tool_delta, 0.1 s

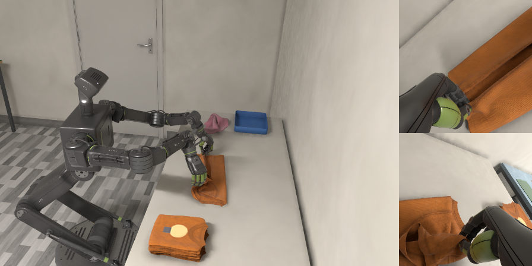R 35 971 1322, -2 100 3, 59 4 -81, 0, tips 15 44 122, 21 58 125, 4 56 124, -13 52 122, -28 54 109. L 62 1013 1654, -21 98 0, -98 -21 1, 0, tips 16 -48 121, 16 -60 125, 4 -55 123, -12 -53 122, -28 -55 110. Base. Camera 1827, 2 47 88, 100 -4 0

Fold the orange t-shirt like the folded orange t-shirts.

R510510503502501511500t502512495i499490497m499497499r500500500l500501500 L500500500500500500500t503475486i503522491m501505498r500500500 B500500500
